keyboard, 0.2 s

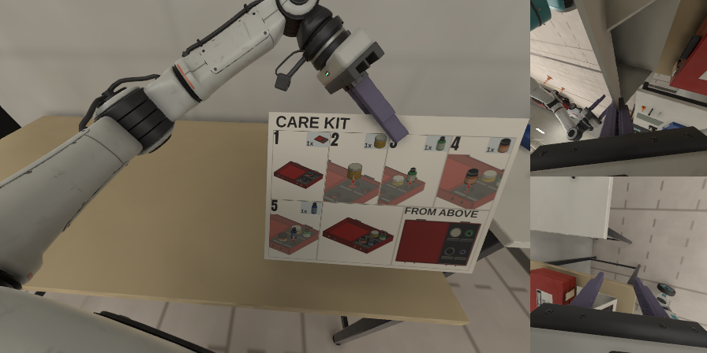R 540 290 106, 3 95 30, -7 30 -95, 70. L 223 180 290, 69 61 -40, 7 49 87, 3. Base. Head 16 45. Camera 505, 0 70 71, 100 0 0

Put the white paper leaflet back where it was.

L> d1 f20 s1 x2
